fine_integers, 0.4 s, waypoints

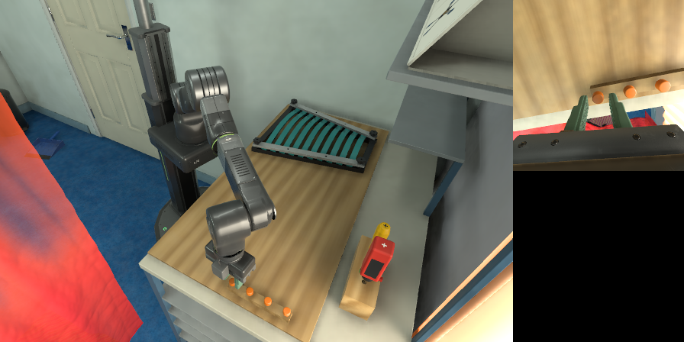R 711 -327 58, 0 0 -100, 98 19 0, 31. Base. Camera 1010 -538 745, -53 52 -67, 69 72 1
71061,-32692,5783,-19963,-24225,-55,3077,0,0,0

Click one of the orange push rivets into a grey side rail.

71036,-32669,4908,-19970,-24234,-64,0,4,-10,-2
